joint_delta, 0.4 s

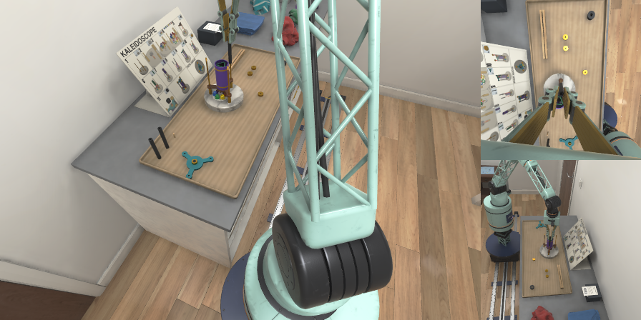R joints 25 35 89 0 57 45, 775 -344 275, 0 1 -100, -94 -34 0, 13. Torso joints 79. Base. Camera 38 166 718, 46 -35 -82, -61 -79 0

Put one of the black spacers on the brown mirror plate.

R500518524500454500496 B500500500
